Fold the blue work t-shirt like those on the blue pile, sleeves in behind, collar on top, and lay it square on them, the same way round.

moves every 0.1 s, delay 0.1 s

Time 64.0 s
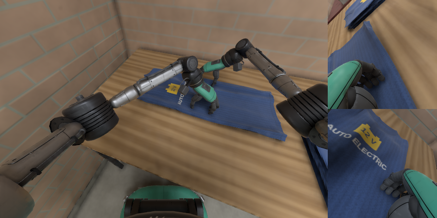C553 R555605381500600501406500534064t515507625i521587625m504586625r487588622l472589609e581551293 L539605335501600500406501534064t515493624i521413625m504414625r487413621l472411609e453559295 E500542

Rt500509500i500495500m500497500
Rt500508500i500495500 Lm501497501
Rt500505500m500497500r500497500l500498500 Lt500501501
Ri500497500m500497500r500496500l500496500
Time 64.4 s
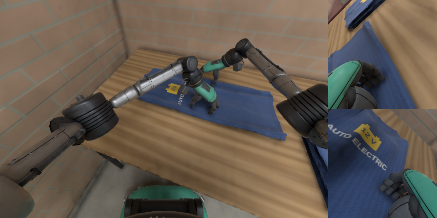C553 R555605381500600501406500534057t515511625i521583625m504584625r487581622l472583609e581551293 L539605335501600500406501534064t515493624i521413625m504414625r487413621l472411609e453559295 E500542

Rt501507499i500495500m500496500 Lt500496500i500504500m500502500r500504500l500501500
Rt502521497i500488499m500492499r500497500l500497500 Lt500498499i500505500m500505500r500505500l500503500
Rt503536491i499480497m500488498r500497500l500498500 Li500505500r500505500l500503500
R500505500t503539487i499477495m500486497r500495500l500495500 Lt500496500i500505500m500505500r500505500l500504500
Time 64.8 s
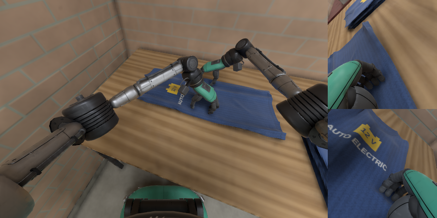C553 R555605381500600501406500534040t516522624i521576625m504578624r487577622l472579609e581551293 L539605335501600500406501534061t515492624i521416625m504416625r488417621l472414610e453559295 E500542

Rt503529488i499479495m500486498r500491500l500491500 Lt500494500i500505500m500505500r500505500l500504500
Rt502516493i500483495m500488498r500490500l500489500 Li500505500r500505500l500504500
R501504499t502514494i500483495m500489498r500492500l501491500 Lt500495500i500505500m500504500r500505500l500503500
Rt502516493i500482495m500490498r500493500l501493500 Lt500495500i500505500m500504500r500505500l500504500
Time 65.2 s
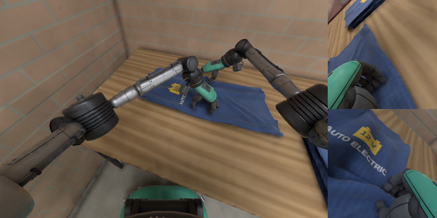C553 R555605381500600501406500534004t517545618i520564623m504565623r487566622l472568609e581552293 L539605335501600500406501534053t515488624i521420625m504420625r488423622l472419610e453559295 E500542

Rt502518492i500481494m501490498r500495500l500495500 Lt500495500i500505500m500504500r500505500
R502505500t502519491m501490498r500495500l500496500 Lt500495500i500505500m500504500r500505500l500503500
Rt502520490i499480493m501489497r500496500l500496500 Lt500495500i500505500m500504500r500505500l500504500
Rt502521489i498479492m500489496r500496500 Li500505500m500504501r500505500
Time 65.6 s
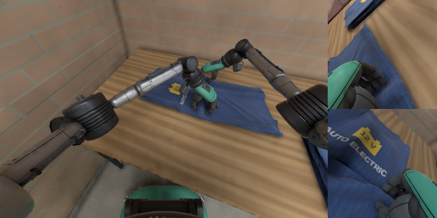C553 R555605381500600501406499534003t518544619i522563625m505562624r487560622l472562609e581551293 L539605335501600500406501534045t515484624i521423625m504424625r488429622l472422610e453559295 E500542

Ri498478492m500488496l500497500 Lt500495500i500505500m500504501r500505500l500504500
Rt502522489r500497500 Lt500495500i500505500m500504500r500505500l500504500
Rt502523488i500478492l500498500 L499505501t500495500i500505500m500505500r500505500l500504500
R502505500t503524488i501477492m501488496r500497499l500498500 Lt500495500i500505500m500505500r500505500l500504500
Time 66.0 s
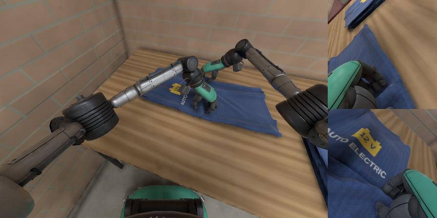C553 R555605381500600501406499533003t517544620i519562625m504561625r487557622l472559609e581551294 L539605335501600500406501534037t515480624i521428625m504429625r488435622l472428610e453559295 E500542

Ri501477491 Lt501494500i500505500m500505500r500505500l500505500
Rt503525487i500476490m500487495r500497499l500498500 Lt501494500i500505500m500505500r500505500l500505500
Rt502526486i498476490r500497500 L499504501t501493500i500506500m500505500r500505500l500506500
Lt500493500i500506500m500505500r500505500l500506500
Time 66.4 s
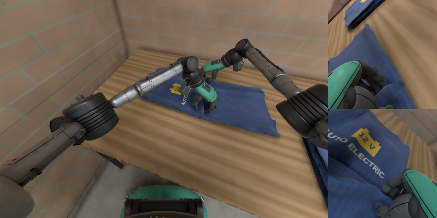C553 R555605381500600501406499534003t518543620i522562626m505560625r487556622l472557609e581551293 L539605335501600500406501534029t515477625i521432626m504433625r488440622l472433610e453559295 E500542

Rl500499500 L499504501500500501500t500493500i500506500m500505500r500505500l500506500
Lt500492499i500506500m500505500r500505500l500506500
Rt502527486i498475490m502487495 Lt500492499i500506500m500505500r500505500l500506500
Rr501498499 Lt501492499i500507499m500505500r500506500l500506500
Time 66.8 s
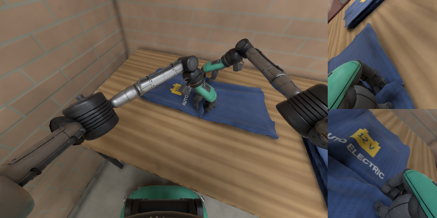C553 R555605381500600501406499534002t518543620i522562626m503559625r487554622l472555609e581551293 L539605335501600500406501534017t514471625i521439626m504439625r487447622l472441610e453559295 E500542

Rt502527485l500499500 Lt501493499i500507499m500505500r500505500l501506500
R501505499t501528484i496475489m500486494r500497499l500498500 Lt501493500i500507500m500505500l501506500
Rt501529484 Lt501497500i500506500m500505500l500506499
Ri495475489 Lt501497499i500508499m500506500
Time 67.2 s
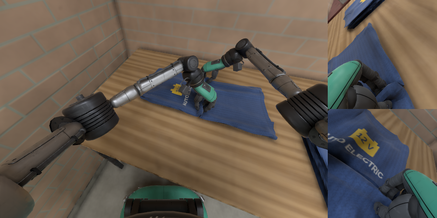C553 R555605381500600501406499534002t520542621i526561626m505559626r487554622l472554609e581551293 L539605335501600500406501534010t514469626i521444627m504444626r487451622l473448610e453558295 E500542

R501506499499500500500 Li500509497m500506499
Lm500507499
R502505500i498474489 Lt501493499i500503499m500505499
Lt503475493i499509496m501505497
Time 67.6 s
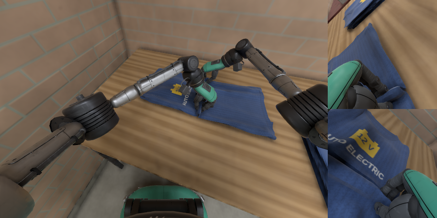C553 R555605381499600501406499534001t518543621i520562626m504557626r487552621l472553609e581551293 L539605335501600500406500534007t514473626i521451625m504449626r487452622l472452609e453559295 E500542

Ri499473489r500499500 Lt505461484i498517492m501508495
Rm501487494 Lt507452476i497523488m501511493
hold
R501506499t502530484r501498500l501499500 Lt507455477
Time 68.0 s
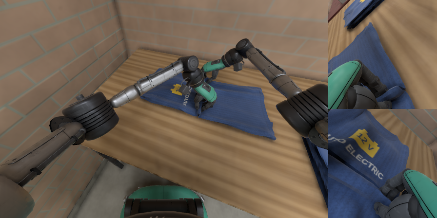C553 R555604381499600501406499534002t519543621i523561627m504558626r487552622l472553609e581551293 L539605335500600500406500534003t514469625i521450625m502450625r487451622l472452609e453558295 E500542

L500505501m503510494
Lt507455477i497524487m503511494
Rt501531483i496473488m501486494l500499500
R501505500 L500504501
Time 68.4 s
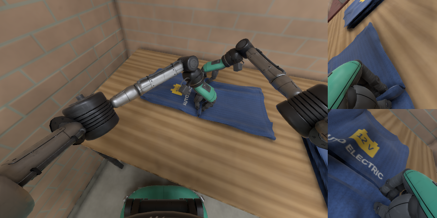C553 R555605381499600501406499534002t519543622i523561627m504558626r488551622l473552609e581551293 L539605335500600500406500534003t514468625i522450626m502450625r487451622l472452609e454558295 E500542

hold
Ri495472488m501486493r500498499
R501506499
hold
Rm501486493l500499500
R502505500t501532482
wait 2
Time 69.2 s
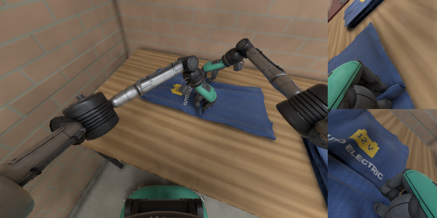C553 R555604381499600501406499534002t519542622i523561627m505557626r487550622l472551609e581551293 L539605335500600500406500534003t514468625i522450626m502450625r487451622l472452609e454558295 E500542

R501505499 L500505500
hold
L499504500
hold
R501506500
hold
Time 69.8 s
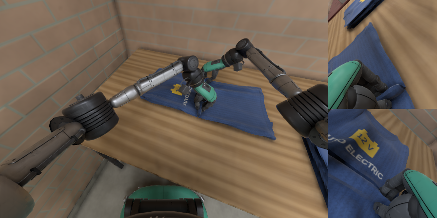C553 R555604381499600501406499534002t519542622i523561627m505557626r487550622l472551609e581551293 L539605335500600500406500534003t514468625i522449626m502450625r487451623l472452609e453558295 E500542

R501505499 L500505501
hold
hold
hold
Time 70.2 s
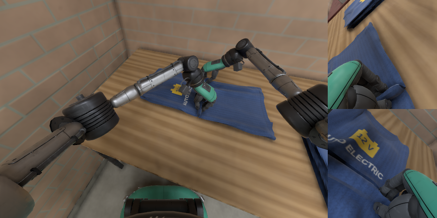C553 R555604381499600501406499534002t519542622i523561627m505557626r487550622l472551609e581551293 L539605335500600500406500534003t514468625i522449626m502450625r487451623l472452609e454558295 E500542

L500504500
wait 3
R501500500 L499499501
R502494500 L499493501e496493503
R501488500 L500487500e495487506
R500483500 L500482500e495484507
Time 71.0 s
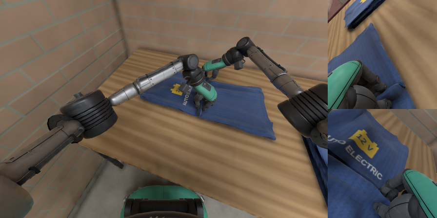C553 R555602380500600500406500534002t519543622i523561627m505557626r487550622l472551609e582550293 L539602335500600500406500534003t514468625i522449626m502450625r487451623l472452609e452556296 E500542

R500481499 L499480500e495484506
R500479500 L499479500e496486505
R500477500499500499500 L500477499
R500477500 L500476499
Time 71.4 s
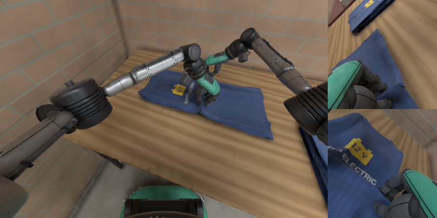C553 R555593380500600500406500534001t519543622i523561627m505557626r488550622l472551609e583547293 L539593335500600500406500534003t514468625i522449626m502450625r487451623l472452609e450550298 E500542

R500476500 L500475500
R500475499 L500474499
R501473499 L500473499
R501473500 L500473499
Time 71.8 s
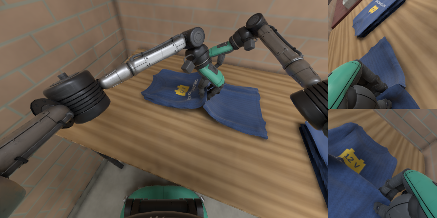C553 R555582380501600499406501534001t519543622i523562627m505557626r488550622l472551609e584543294 L538582335500600500406500534003t514468625i522449626m502450625r487451623l472452609e450545300 E500542

R500473499500501500500 L500473499
R500473498 L500472498500501501500e500480503
R501472498500501500500 L500472498e499476504
R501472498500502500500 L499473498500501500500e500480503
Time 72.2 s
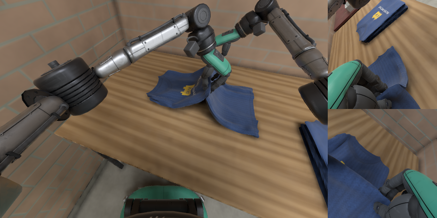C553 R555572380500600500406501535001t520543622i523562627m505557626r488550622l472551609e585540294 L539572334500600500406500535003t514468625i522449626m502450625r487451623l472452609e451540300 E500542

R501473497 L498474498e501485502
R502474496500501500500 L498474498500501500500e502482502
R502475496499502500500 L499475497500502500500e501480501
R502476496500503500500 L499476496500503500500e501481500
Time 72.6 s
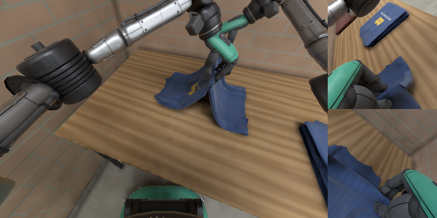C553 R556561379500600499407501537001t519543622i523562627m505557626r488550622l472551609e586536294 L538561334500600500407500537003t514468625i522449626m502450625r487451623l472452609e450532301 E500542

R502477494500503500500 L499478496500503500500e501482500
R502479493500503500500 L499479495500503500500e499483499
R502481494 L498481495e500486500
R503482494500502500500 L498482495500502500500e502489500
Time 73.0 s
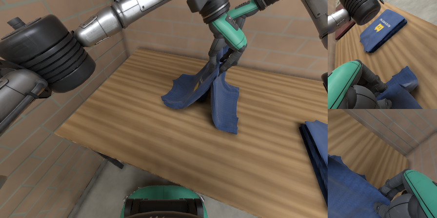C553 R557550376500600500409500541001t519543622i523562627m505557626r488550622l472551609e588532293 L537550332500600500409500541003t514467625i522449626m502450625r487451623l472452609e450523301 E500542

R502485494 L498485495499502500500e501490499
R502488494500502500500 L499487496500502500500e501490499
R501492496 L499492498500501500500
hold
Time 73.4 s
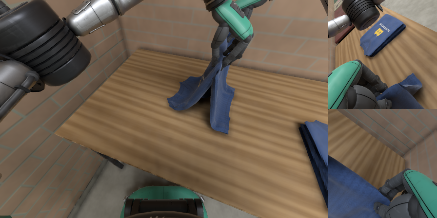C553 R558545374500600500410500543001t519543622i523562627m505557626r488550622l472551609e590531292 L537545330500600500410500543003t514467625i522449626m502450625r487451623l472452609e450519301 E500542

hold
hold
hold
hold
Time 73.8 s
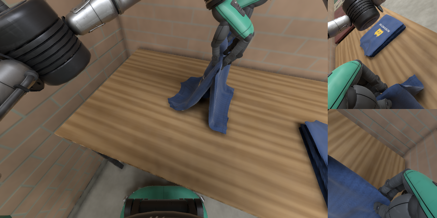C553 R558545374500600499410501543001t519543622i523562627m505557626r488550622l472551609e590531292 L537545330500600500410500543003t514467625i522449626m502450625r487451623l472452609e451519301 E500542

hold
hold
hold
hold
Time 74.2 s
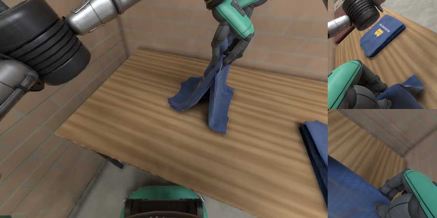C553 R558545374500600499410501543001t519543622i523562627m505557626r488550622l472551609e590531292 L537545330500600500410500543003t514467625i522449626m502450625r487451623l472452609e451519301 E500542

hold
hold
hold
hold
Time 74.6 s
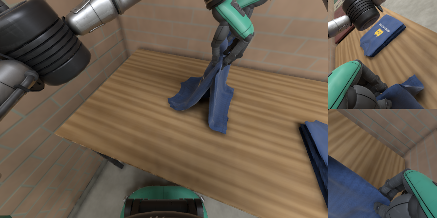C553 R558545374500600499410501543001t519543622i523562627m505557626r488550622l472551609e590531292 L537545330500600500410500543003t514467625i522449626m502450625r487451623l472452609e451519301 E500542

hold
hold
hold
R500496500 L500497499
R500490499e495493500 L500491498e505502498
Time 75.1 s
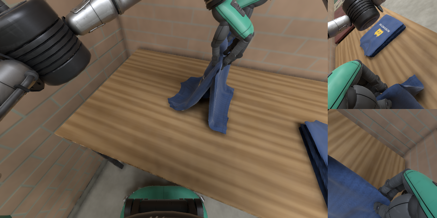C553 R558545374500600499410501543001t519543622i523562627m505557626r488550622l472551609e590530292 L537545330500600500410500543003t514467625i522449626m502450625r487451623l472452609e451519301 E500542

R500482498e492487499 L500483498501500500500e509501495
R500476498501500500500e489481499 L500477497e511493492
R499474498e487477499 L500475497e512487491
R500471499e487473499 L500472499e513482490
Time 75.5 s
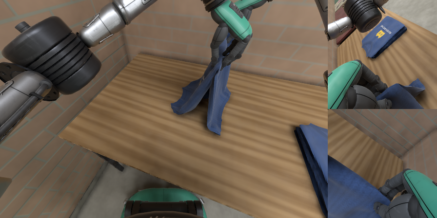C551 R558544377500600500410500543001t519543622i523562627m505557626r488550622l472551609e586530295 L537545333500600501410500543003t514467625i522449626m502450625r487451623l472452609e455524301 E500542

R500476500e489474498 L500476499e511482491
R500480500e491476498 L500480500e509482492
R500482500e492477498 L500482500e507482492
R500480500e491475498 L500479500e508480492
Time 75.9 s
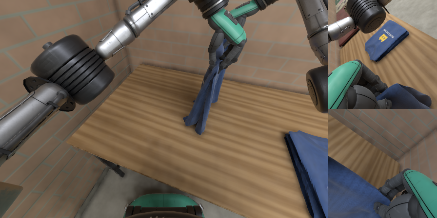C549 R558544380500600500410500543001t519543622i523562627m505557626r488550622l472551609e582531298 L537545337500600501410500543003t514467625i522449626m502450625r487451623l472452609e458528302 E500542

R499480500e491475498 L500479499e508480492
R499479500e491474498 L500480499e508480492
R500481500e491474498 L500480499e507479493
R500480501e491472498 L500479500e508478492
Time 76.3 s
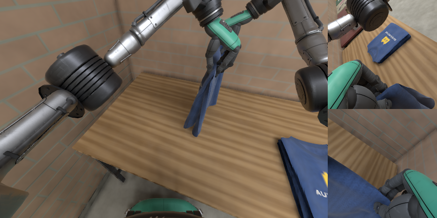C547 R558546385500600500410500543001t519543622i523562627m505557626r488550622l472551609e577528301 L537546341500600501410500543003t514467625i522449626m502450625r487451623l472452609e462529302 E500542

R500479501e490470498 L500479501e509478492
R500479500e490470498 L500480500e509478492
R499483500e491473498 L499483499500500501500e507480493
R500490500e493480499 L500489499e506487495
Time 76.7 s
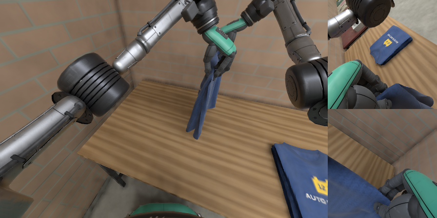C545 R558548388500600500410500543001t519543622i523562627m505557626r488550622l472551609e573527304 L537548345500600501410500543003t514467625i522449626m502450625r487451623l472452609e465530302 E500542

Re495492501 L500496500e506497496
L500500501499500500500e505500499
hold
R500498501
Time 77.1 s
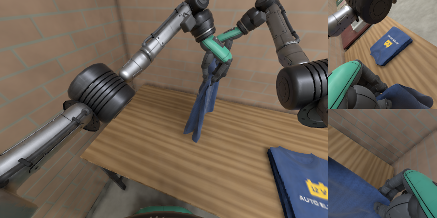C544 R558552389500600500410500543001t519543622i523562627m505557626r488550622l472551609e572530305 L537551346499600499410500543003t514467625i522449626m502450625r487451623l472452609e467533302 E500542

R499496500500500500500
hold
hold
hold
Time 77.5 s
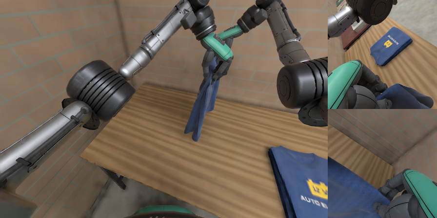C544 R558551389500600499410501543001t519543622i523562627m505557626r488550622l472551609e572529304 L537551346499600500410500543003t514467625i522449626m502450625r487451623l472452609e467533302 E500542

hold
hold
hold
hold
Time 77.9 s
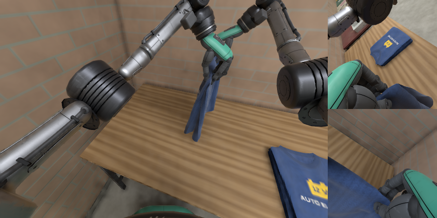C544 R558551389500600500410501543001t519543622i523562627m505557626r488550622l472551609e572529304 L537550346499600500410500543003t514467625i522449626m502450625r487451623l472452609e467533302 E500542

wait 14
B500497498
B499492493
B498485488
R504499499 B497479483
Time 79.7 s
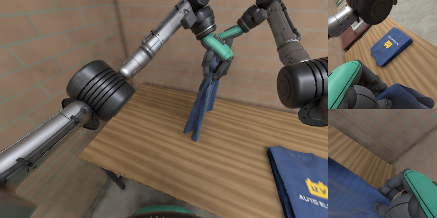C544 R558551389501600500410501543001t519543622i523562627m505557626r488550622l472551609e573529304 L537550346500600500410500543003t514467625i522449626m502450625r487451623l472452609e468533302 E500542

B497473478
B496467473
B495462468
Rm500485493 B494458465
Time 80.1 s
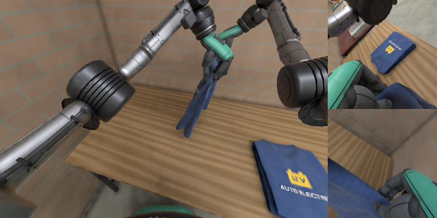C544 R558551389501600499410501543001t519543622i523562627m505557626r488550622l472551609e575528303 L537550346500600500410500543003t515467625i522449626m502450625r487451623l472452609e471533302 E500542

B494454462
B493451460
Ri496471487r500498500 B492449457
B492447456
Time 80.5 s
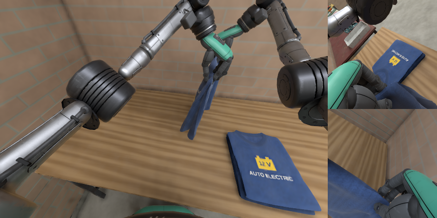C545 R558551389500600499410501543001t518543622i523561627m503557627r488550622l472551609e576528303 L537550346500600500410500543003t515467625i522449626m502450625r487451623l472452609e471533302 E500542

B492446455
B492445455
B492446455
B493448456
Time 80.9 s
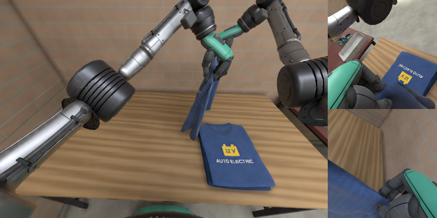C544 R558551389500600500410500543001t517543622i521561627m503557627r487549622l472551609e576528303 L537550346499600500410500543003t515467625i522449626m502450625r487451623l472452609e471533302 E500542

Rt503532482 B493450458
B493453461
B494456464
B495461467
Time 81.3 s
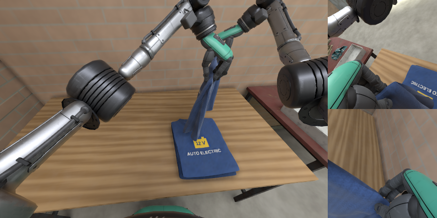C544 R558551389500600500410500543001t517543622i521561627m503557627r487549622l472551609e574529303 L537551346499600500410499543003t516467625i522449626m502450625r487451623l472452609e470533302 E500542

B496465471
B496471476
B497476481
B498482485
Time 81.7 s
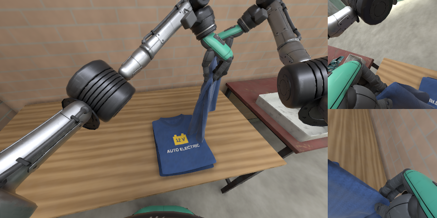C544 R558551389500600500410500543001t517543622i521561627m503557627r487549622l472551609e572529304 L537551346499600500410499543003t516467625i522449626m502450625r487451623l472452609e468533302 E500542

Li496526487 B499489490
B499496496
hold
Lt505456477
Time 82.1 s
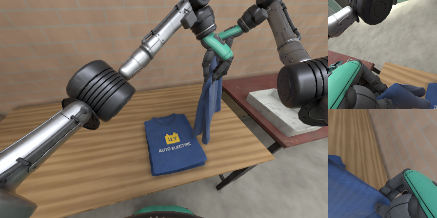C544 R558551389500600500410500543001t517543622i521561627m503557627r487549622l472551609e570529305 L537550346499600500410499543003t516467625i522449626m502450625r487451623l472452609e466533302 E500542

hold
hold
hold
hold
